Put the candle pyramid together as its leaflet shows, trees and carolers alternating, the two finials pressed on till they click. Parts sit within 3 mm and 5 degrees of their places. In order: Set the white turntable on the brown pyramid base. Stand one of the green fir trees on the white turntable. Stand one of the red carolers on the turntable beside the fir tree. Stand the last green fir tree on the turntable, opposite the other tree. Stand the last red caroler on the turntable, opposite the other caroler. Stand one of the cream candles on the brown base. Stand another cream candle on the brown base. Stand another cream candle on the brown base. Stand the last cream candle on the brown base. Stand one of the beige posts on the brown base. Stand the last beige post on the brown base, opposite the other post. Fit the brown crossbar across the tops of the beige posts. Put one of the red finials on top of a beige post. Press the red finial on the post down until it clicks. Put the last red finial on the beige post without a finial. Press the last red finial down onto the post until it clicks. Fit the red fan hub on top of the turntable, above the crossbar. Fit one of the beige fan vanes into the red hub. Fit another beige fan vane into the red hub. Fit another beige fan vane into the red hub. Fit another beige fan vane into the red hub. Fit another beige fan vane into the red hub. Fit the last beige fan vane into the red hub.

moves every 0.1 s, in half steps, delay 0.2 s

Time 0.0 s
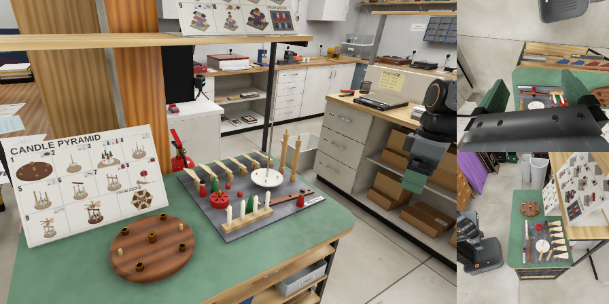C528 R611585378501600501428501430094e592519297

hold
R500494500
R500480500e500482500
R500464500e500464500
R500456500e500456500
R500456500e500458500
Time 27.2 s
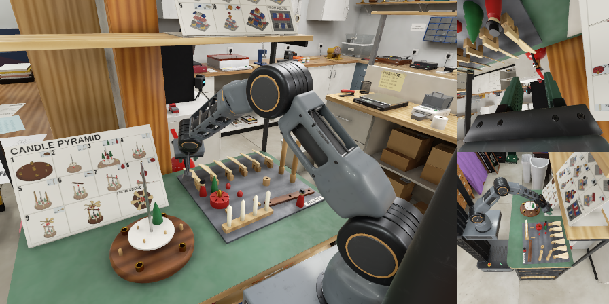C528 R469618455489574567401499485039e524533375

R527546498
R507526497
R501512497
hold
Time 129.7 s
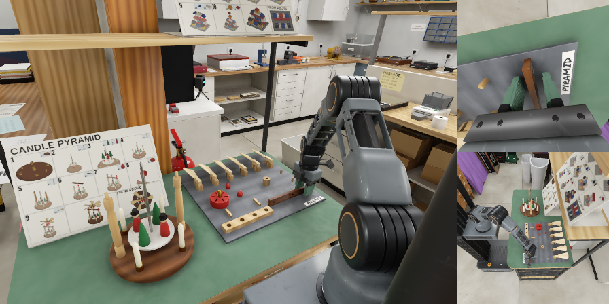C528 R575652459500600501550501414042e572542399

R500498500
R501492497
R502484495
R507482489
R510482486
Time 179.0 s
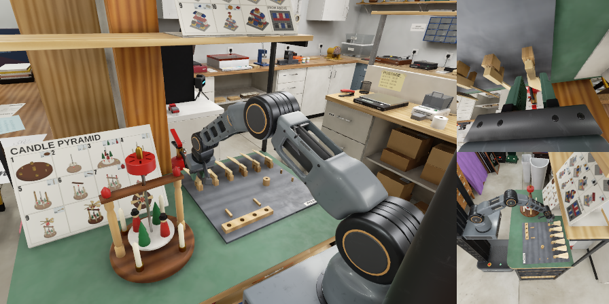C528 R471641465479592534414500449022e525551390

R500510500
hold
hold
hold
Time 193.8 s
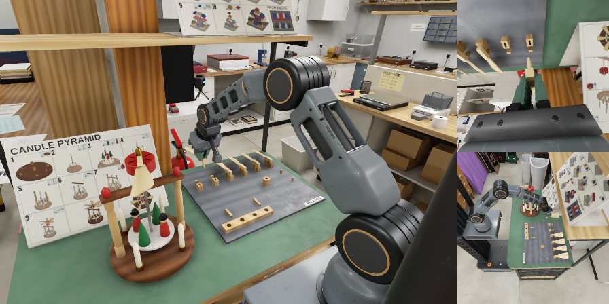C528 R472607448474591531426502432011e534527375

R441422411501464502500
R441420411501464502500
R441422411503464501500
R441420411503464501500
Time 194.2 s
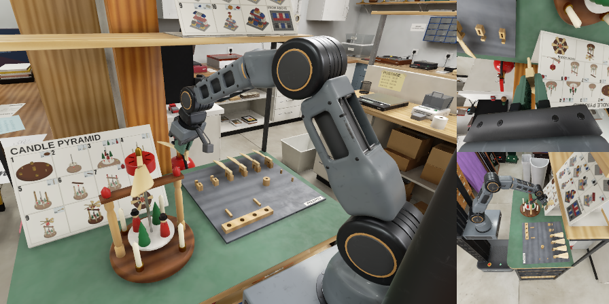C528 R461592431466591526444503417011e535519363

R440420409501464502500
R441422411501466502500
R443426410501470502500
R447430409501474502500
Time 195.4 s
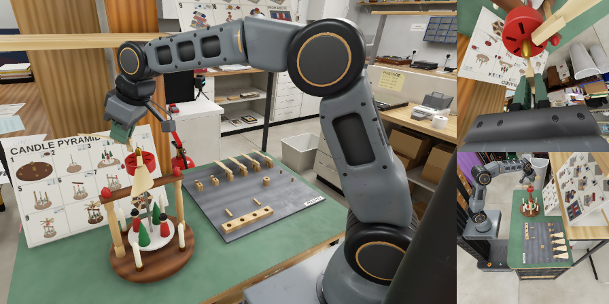C528 R438567389457589513480505402011e535514348

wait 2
R501502502
R499506503497500499500
R499510503
R499512503
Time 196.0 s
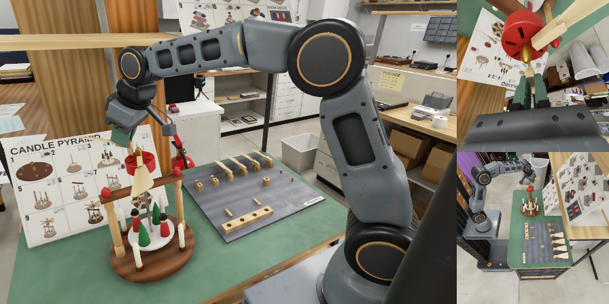C528 R438568389457589513480505402011e535514348

R500512500
R500510500
R500510500
R500512500
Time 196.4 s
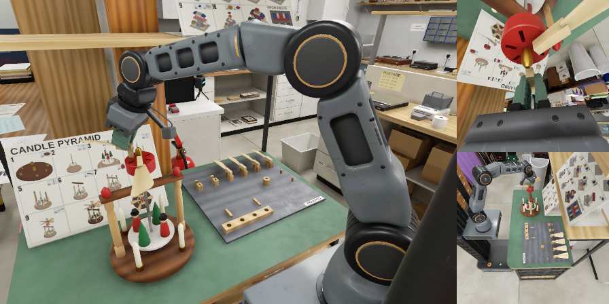C528 R438571390458590512480504402011e534514348

R500510500
R500510500
R501510502
R501512502
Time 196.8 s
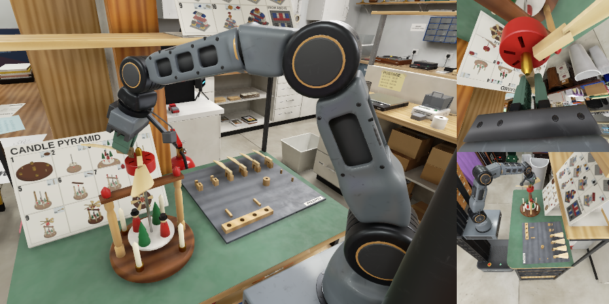C528 R437573390458590512480504402011e534514348

R500508500
hold
R500500500
hold
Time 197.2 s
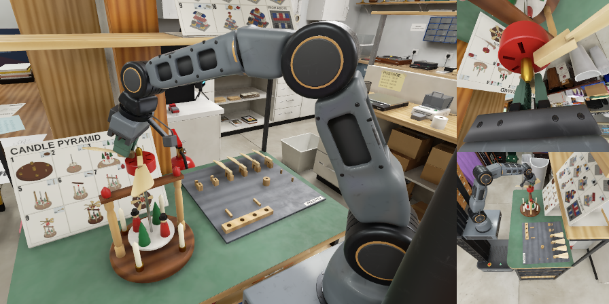C528 R437575390458590512480504402011e534515349

hold
R500500500500500500510
R500500500500500500506
hold
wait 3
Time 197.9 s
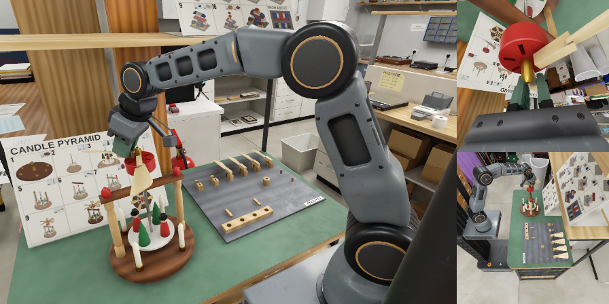C528 R437575390458590512480504402017e534515349

R500492500
R500478500
R505466507
R512464521
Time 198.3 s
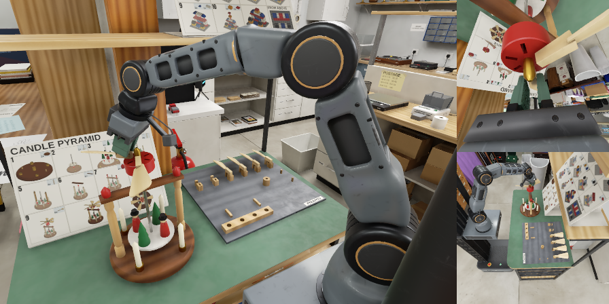C528 R437573390458590512480504402017e534514348

R528476545
R545502573
R558528591498508501500
R563548600497524499500
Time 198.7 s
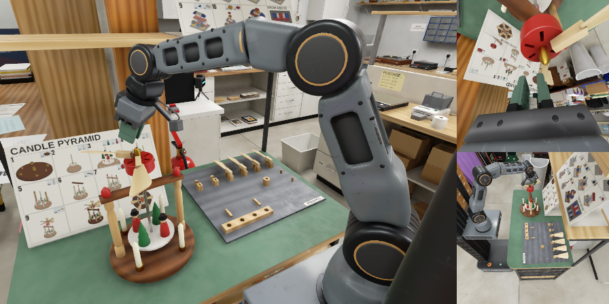C528 R443569400458590512480504402017e537514351

R566562601499538498500
R565570599499548496500
R566574595497552497500
R565578593497554499500
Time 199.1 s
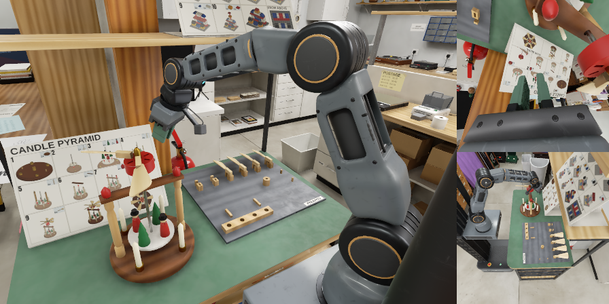C528 R458581421463591520456502410017e538515358

R564580591497554499500
R566582591497554499500
R564578591497548499500
R564576591500536500500
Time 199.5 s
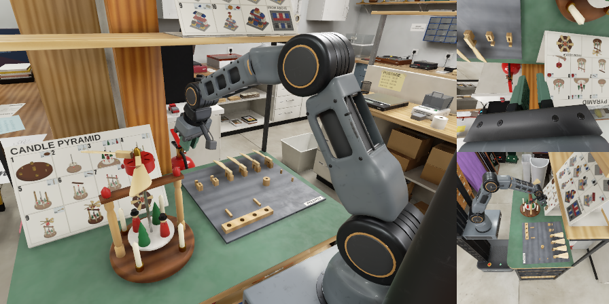C528 R472599442474592530425500434017e537521368

R566574591500522500500
R566572591
R565570593
R565572593
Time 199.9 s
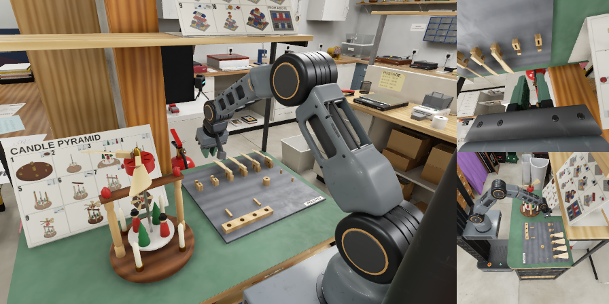C528 R486615462480592533414500449017e537531382

R560574584
R549578567
R532570546
R513552523
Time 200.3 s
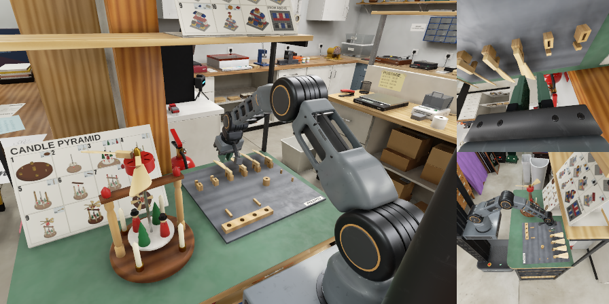C528 R500632480480592533414500449017e540545395

R500530506
R498512501
hold
R500500500
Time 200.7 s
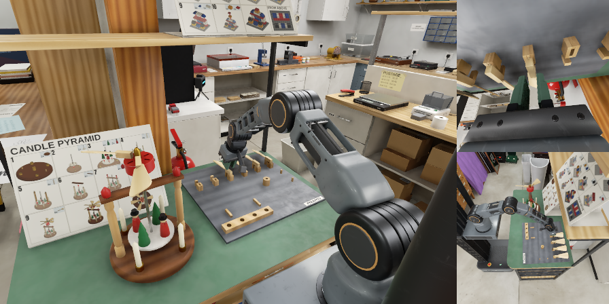C528 R501639483480592534414500449017e540551399

hold
R499504498500500500503
R499512498
R497520499
R498522501
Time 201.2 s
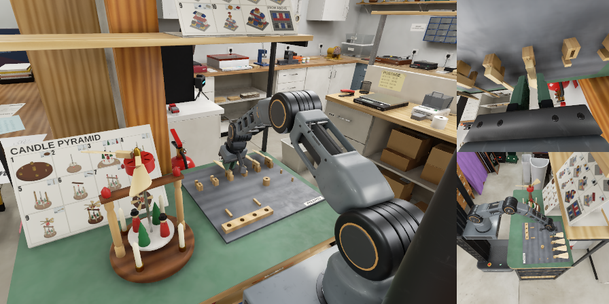C528 R501641483480592534414500449017e540552399

R500516500
hold
hold
R500500500
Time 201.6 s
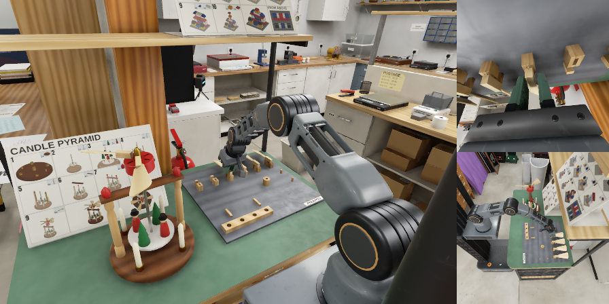C528 R501644483480592534414500449020e540554400

hold
hold
hold
R500500500500500500480
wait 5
R500494500
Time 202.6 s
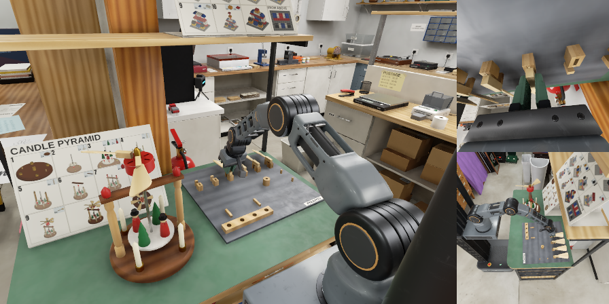C528 R501644483480592534414500449011e540554400

R500484500
R500470500
R500458500
R498448494
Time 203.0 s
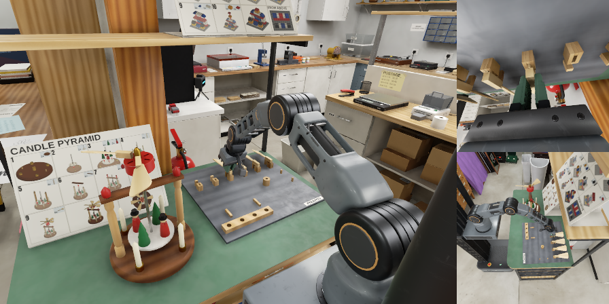C528 R501640483480592534414500449011e540552399

R494438489
R491444486
R492462486
R494480489
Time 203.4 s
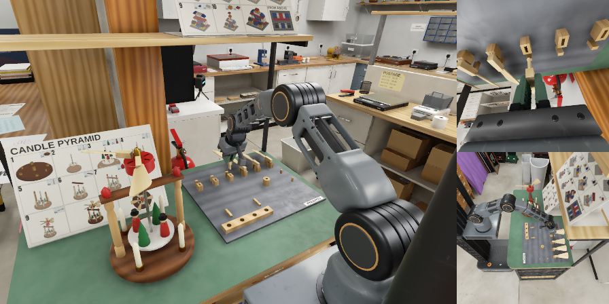C528 R500628481480592534414500449011e541544395

hold
hold
hold
R494492489
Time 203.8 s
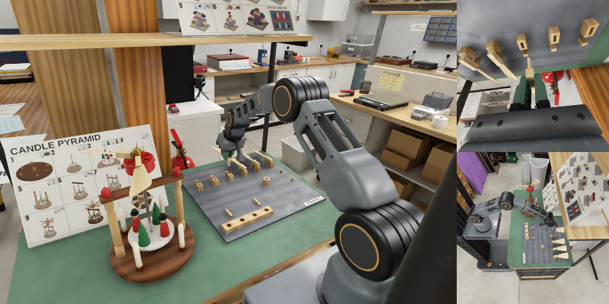C528 R499626479480592534414500449011e541542393

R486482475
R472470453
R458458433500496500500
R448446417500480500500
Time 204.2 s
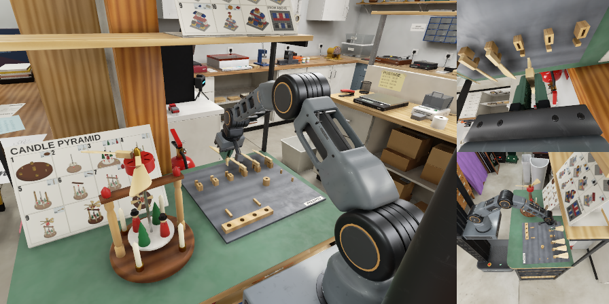C528 R496622474480592534414500449011e540538390

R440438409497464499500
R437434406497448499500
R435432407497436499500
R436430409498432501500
